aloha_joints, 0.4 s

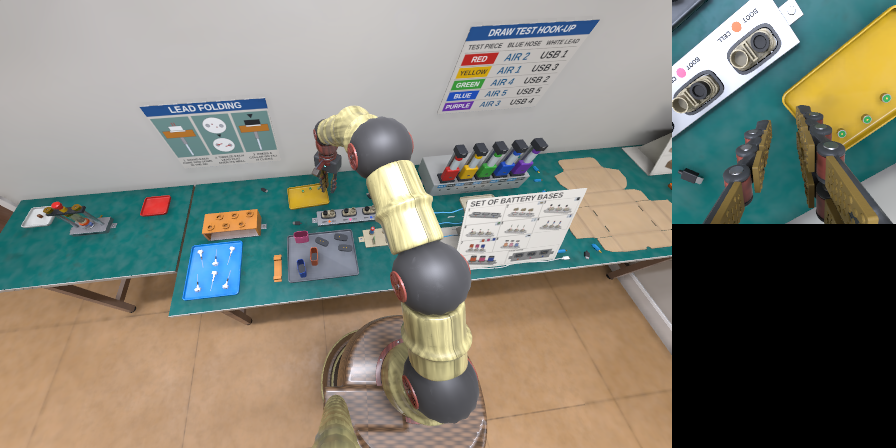R joints -19 41 22 66 0 51 45, 710 229 107, 0 -1 -100, 44 90 -1, 24. Torso joints 255. Base. Camera 48 195 930, 51 0 -86, 1 -100 0
[-0.325, 0.716, 0.386, 1.154, -0.005, 0.885, 0.779, 0.18, 0.255, 0.000, 0.000, 0.000]

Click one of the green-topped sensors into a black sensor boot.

[-0.428, 0.943, 0.268, 0.895, 0.001, 1.024, 0.512, 0.18, 0.255, 0.000, 0.000, 0.000]
